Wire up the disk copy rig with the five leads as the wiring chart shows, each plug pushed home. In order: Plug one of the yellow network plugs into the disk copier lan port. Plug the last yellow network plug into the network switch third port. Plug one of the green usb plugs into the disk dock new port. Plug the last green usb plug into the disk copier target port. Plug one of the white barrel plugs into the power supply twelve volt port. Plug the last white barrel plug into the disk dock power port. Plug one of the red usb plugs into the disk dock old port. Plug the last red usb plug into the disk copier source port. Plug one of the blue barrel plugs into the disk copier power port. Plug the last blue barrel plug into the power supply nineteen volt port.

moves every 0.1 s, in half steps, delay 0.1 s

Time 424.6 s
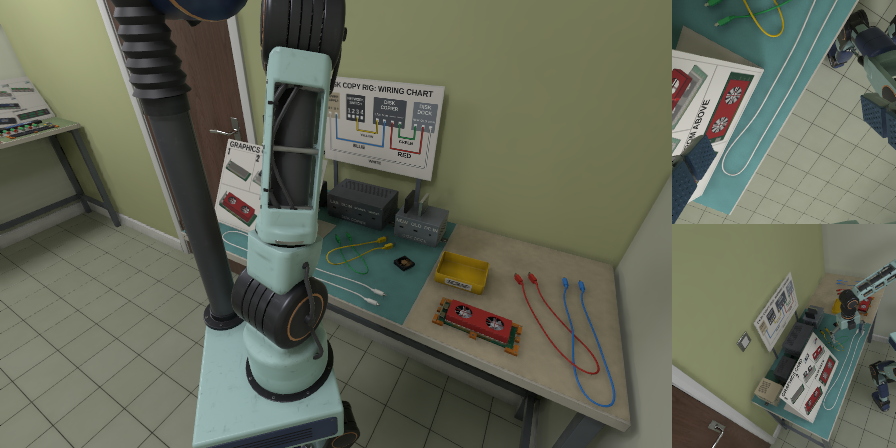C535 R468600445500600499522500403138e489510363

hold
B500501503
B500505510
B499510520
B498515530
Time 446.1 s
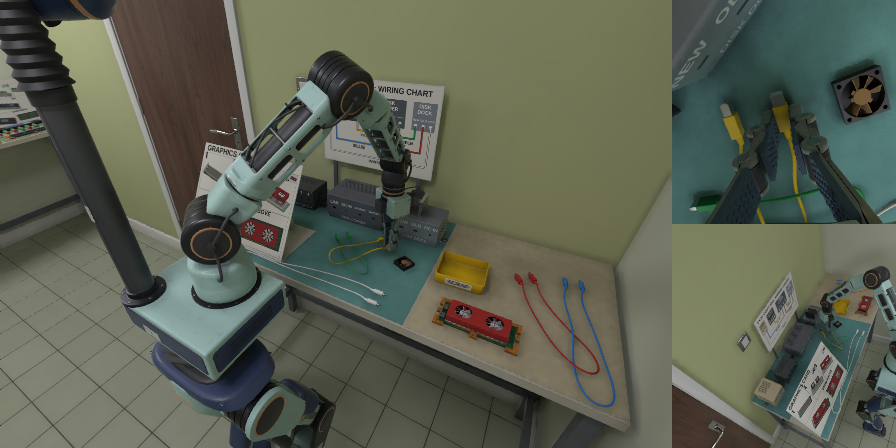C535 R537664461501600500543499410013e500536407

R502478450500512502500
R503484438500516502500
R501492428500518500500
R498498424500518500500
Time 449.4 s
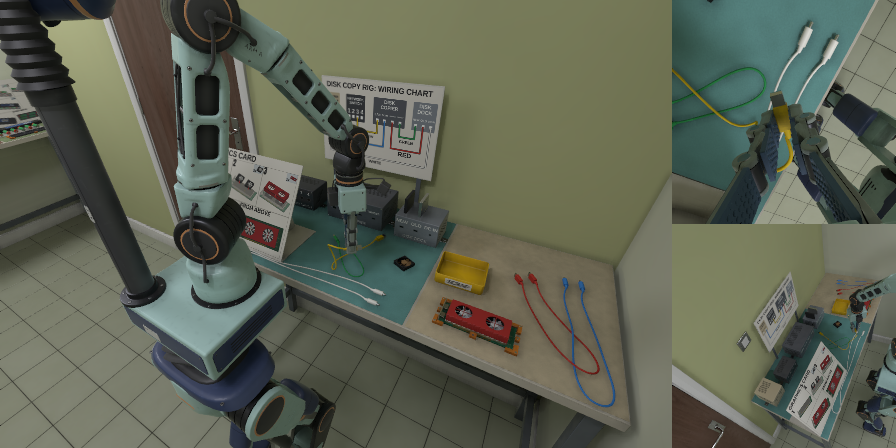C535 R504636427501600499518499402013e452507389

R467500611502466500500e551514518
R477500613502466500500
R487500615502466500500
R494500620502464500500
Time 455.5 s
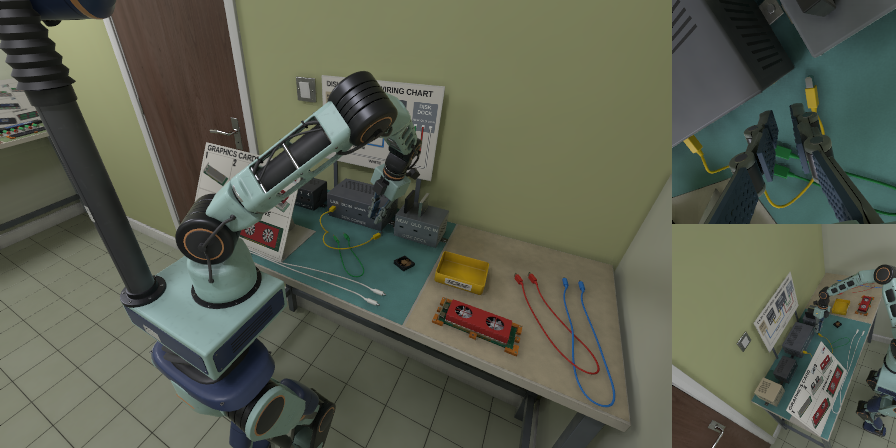C535 R529651480478593529560536428017e509542392

R539508476506510508500
R525504483504506504500
R512502491
hold
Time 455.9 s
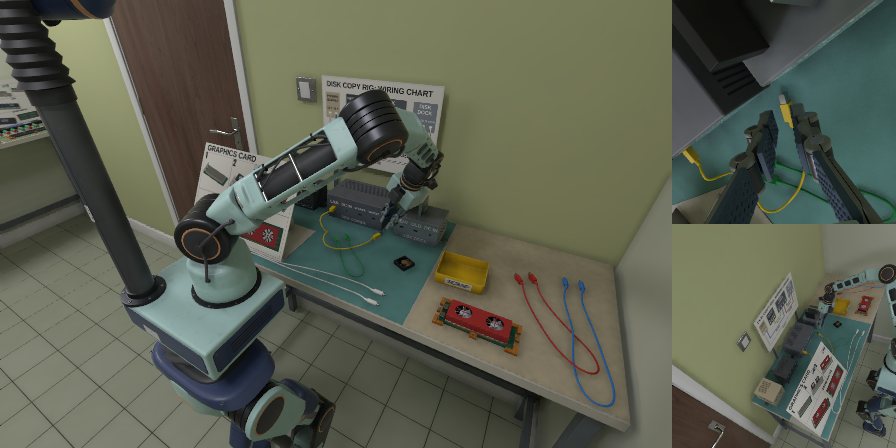C535 R537652475475591534553542427017e513547385

hold
R494506502
R490514502
R482526503500498500500
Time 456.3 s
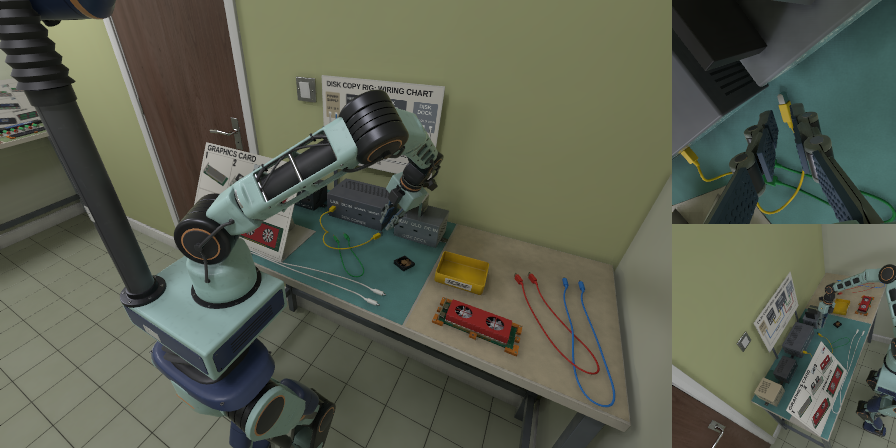C535 R536653475476591534553542427017e513548384

R476536505
R476542505
R480540505500498500500
R486532501
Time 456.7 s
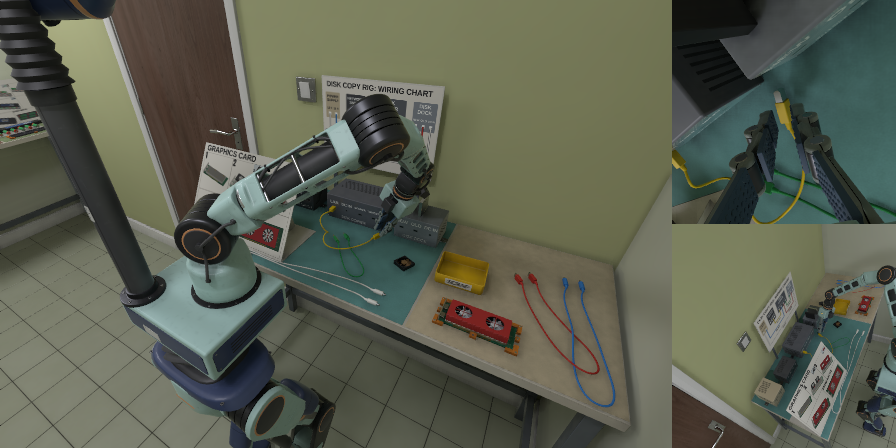C535 R532661476475591534554542427017e514549386

R492524500
R496516500
R498510502
R498506504
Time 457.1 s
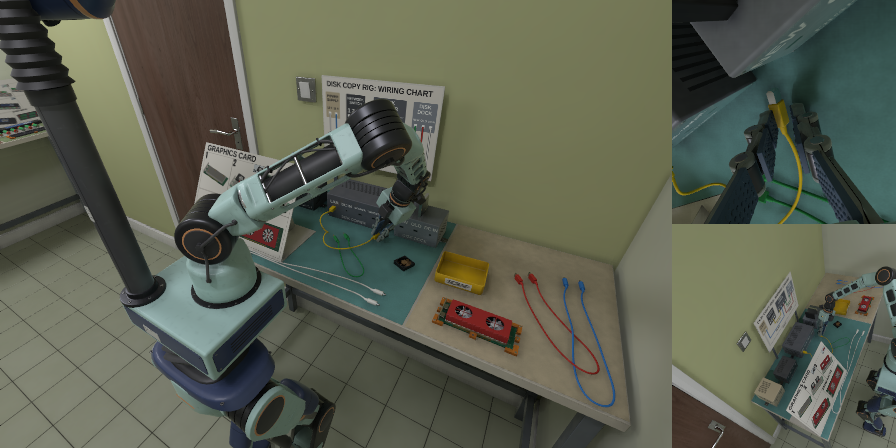C535 R530665476475591534555542428017e515552387

R496504506
R496506508
R496506508
R496508506
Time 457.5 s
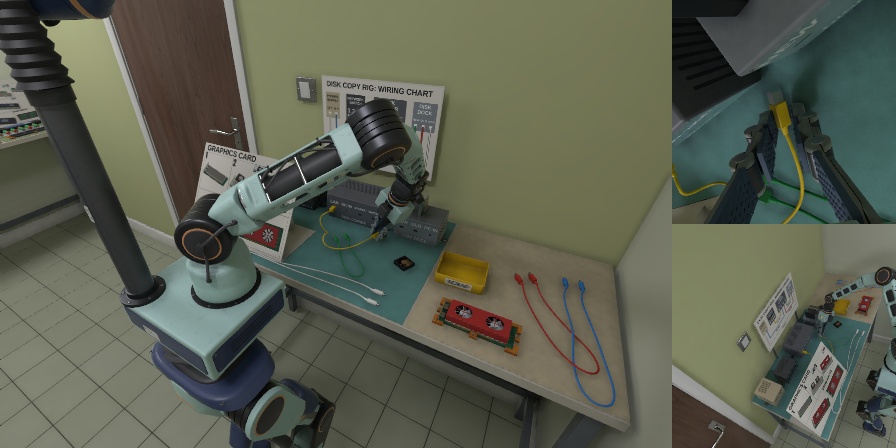C535 R529665477475591534555542428017e515552388

R498508504498500500500
R498508504488500493500
R496508506481500485500
R494508508477500481500e469466565
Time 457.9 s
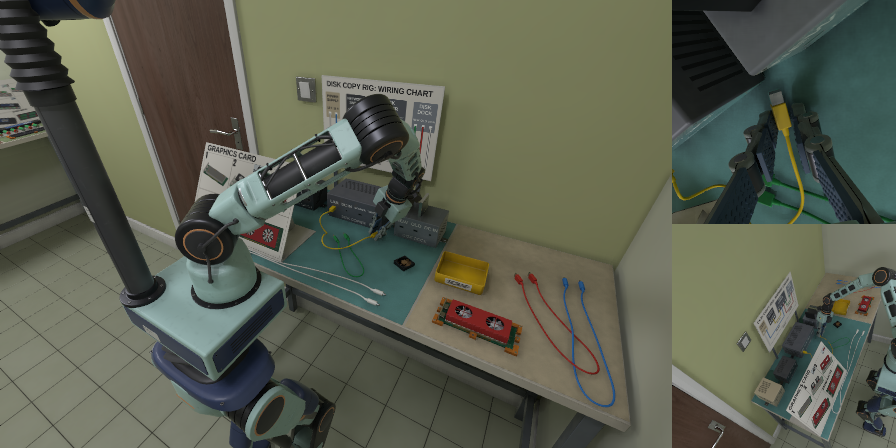C535 R528666478477593529556537426018e515551391

R496508508475500483494
R494508508475500483500
R492508510477500483500
R492506510477500483500
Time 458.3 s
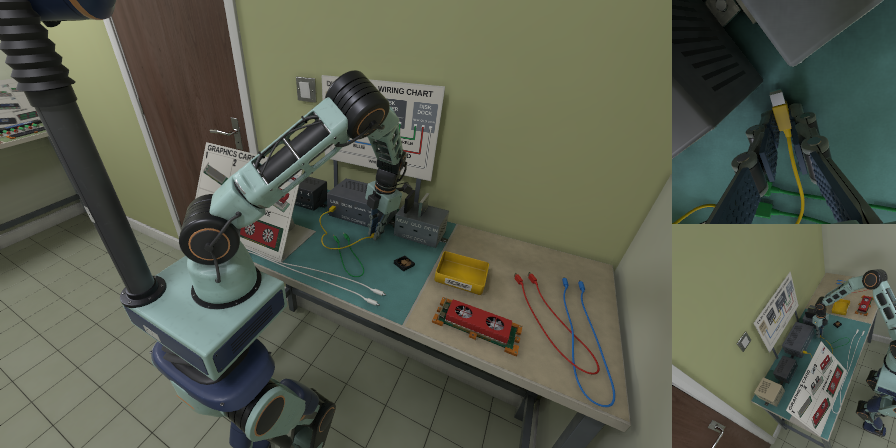C535 R527667480491599512559515421014e508544406

R491506512479500483493
R494506510488500489493
R494504508498500498493
hold
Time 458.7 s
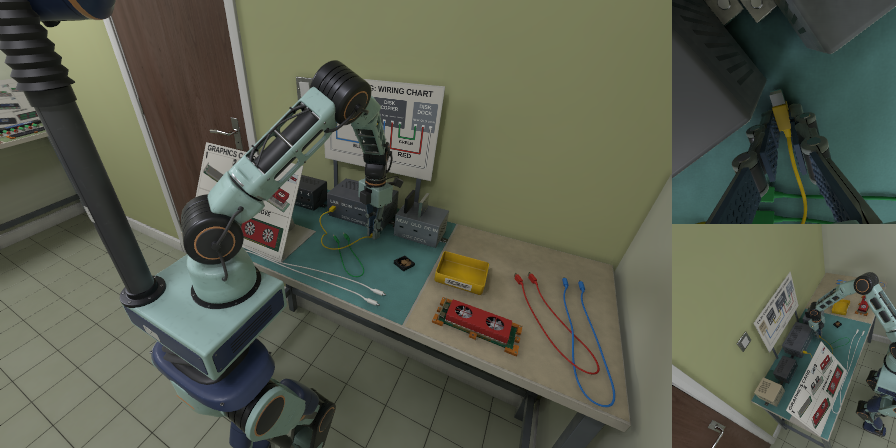C535 R526667481500600500560499420013e501541418

hold
hold
R498490502
R500474500500500500500
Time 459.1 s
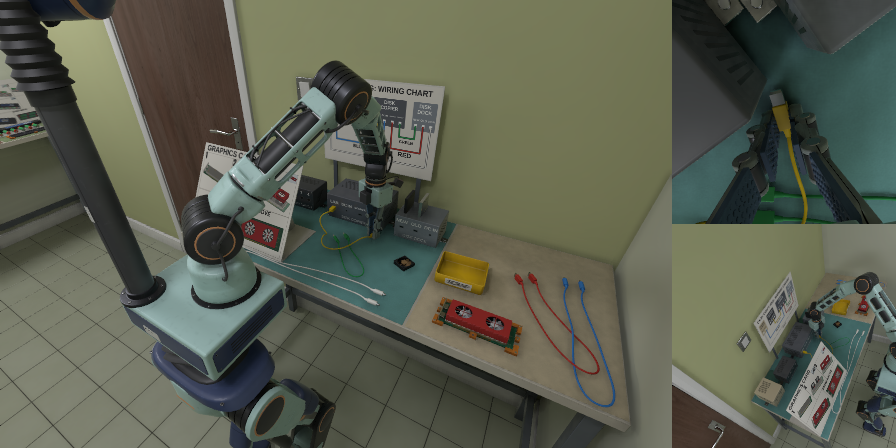C535 R526667481500600500560500420013e501541418

R502450498
R500432500498498500500
R500412500
R500396500500498500500e473460469
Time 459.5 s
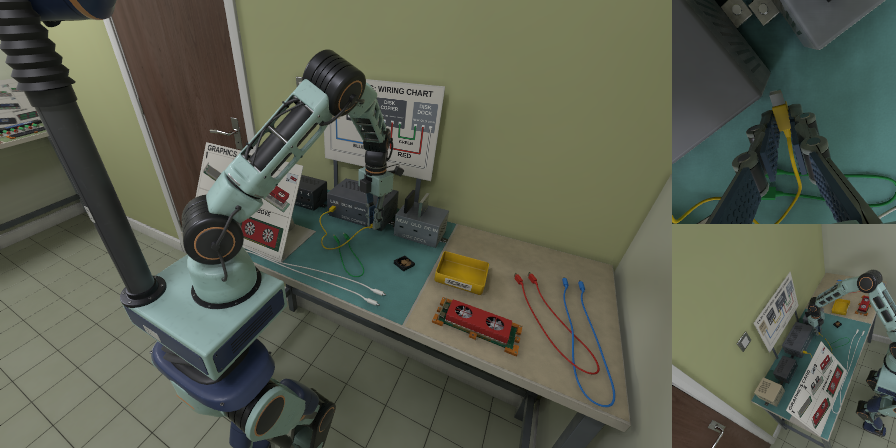C535 R526655481500600500560499420013e497536415

R498386502
R496390504500498502500
R479404513498494502500
R463420522498492500500
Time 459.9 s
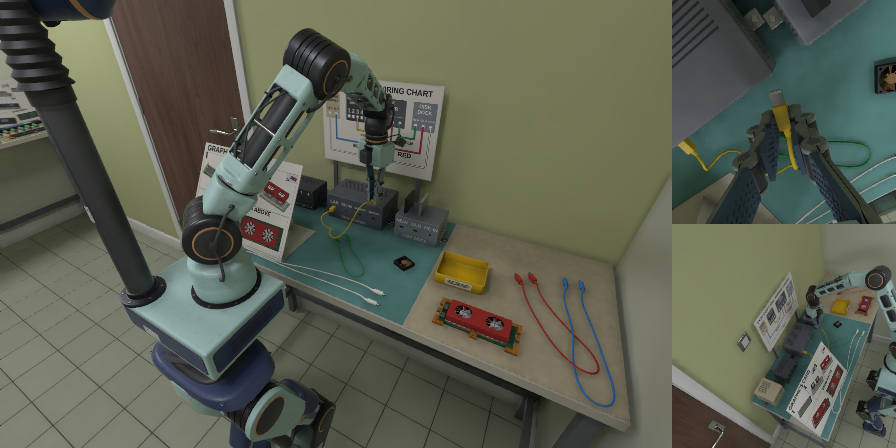C535 R525631482500600500562500421013e490527409

R444444535500492500500
R428462545500490500500
R411482554500488502500e481496523
R397494561500486502500e483500531
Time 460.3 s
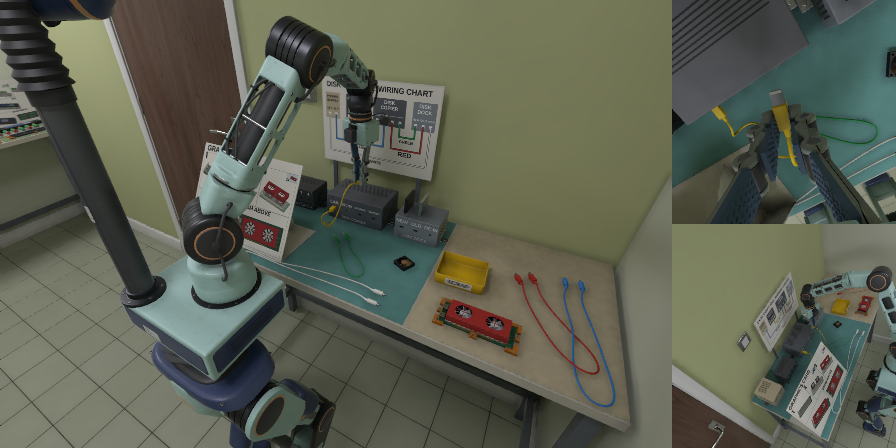C535 R512620490501600500567500426013e483523411

R395500561500486500500e480504539
R393500563500484500500
R393500563502484502500
R395500563502486502500
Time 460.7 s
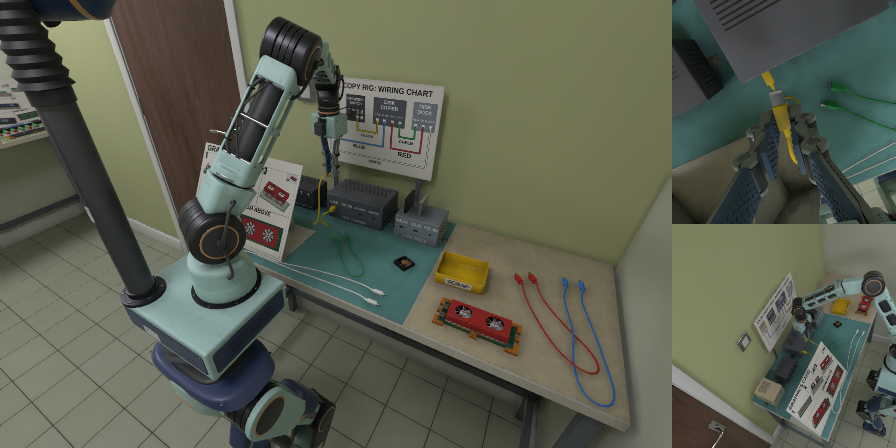C535 R489619503500600500575499434013e479523419

R397502561502486500500
R399504559500486500500e479520553
R411514554502488500500e486524551
R428524545502490502500
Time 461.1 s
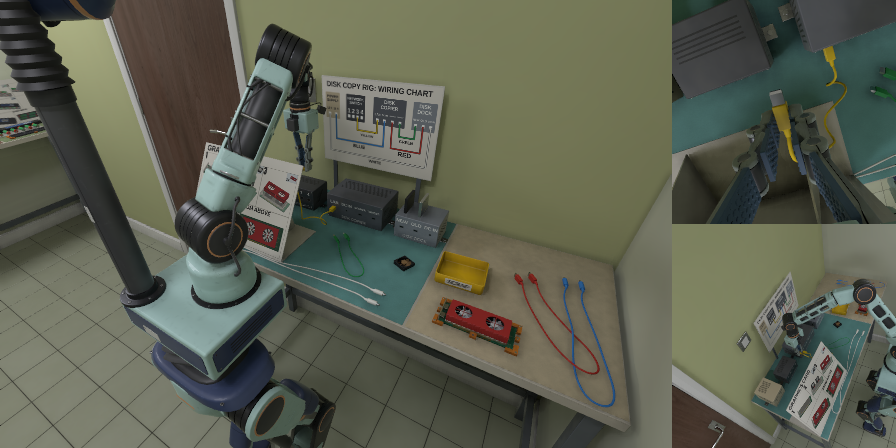C535 R467620516500600499582499442013e473527430

R449536530502492502500
R465548520502494500500
R481560511502496500500
R492568504
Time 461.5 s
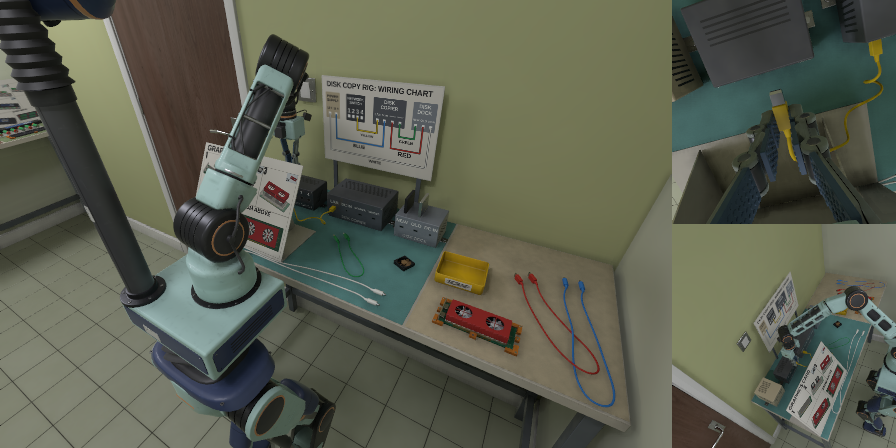C535 R457629522500600500585500447013e471532439

R498570502500498500500
R500572500
R500570500e513528521
R500566498502498500500
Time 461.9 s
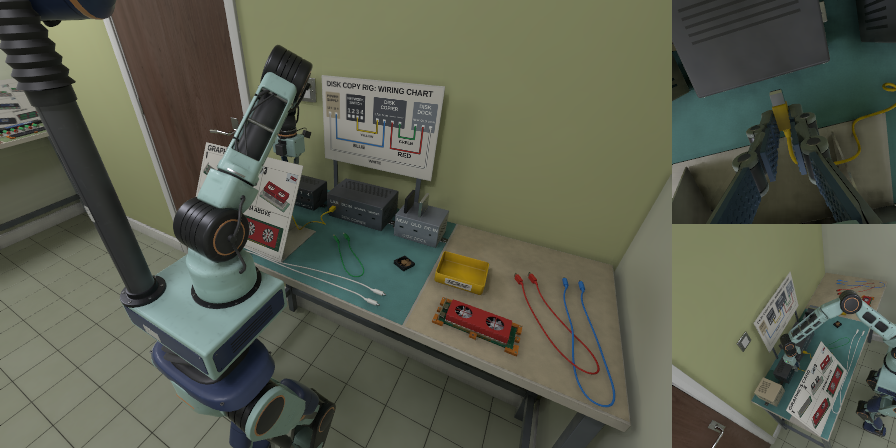C535 R456645523500600500585500448013e472537444

R500554500
R500544500
R500530500
R500520498
